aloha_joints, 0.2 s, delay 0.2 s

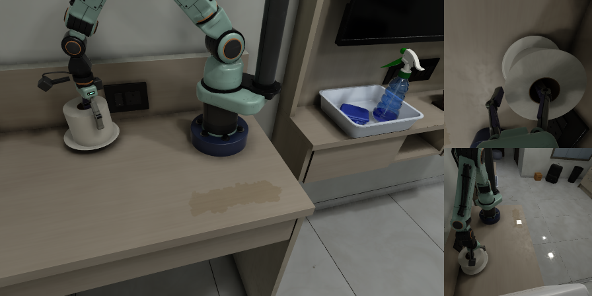R joints 36 36 -24 118 -15 27 -28, 205 -272 89, 0 -1 -100, -34 -94 1, 58. Camera 638 315 546, -70 -33 -63, -47 88 6
[0.623, 0.628, -0.413, 2.060, -0.263, 0.476, -0.492, 0.63]

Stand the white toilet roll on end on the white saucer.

[0.541, 0.373, -0.438, 2.054, -0.203, 0.733, -0.467, 0.63]
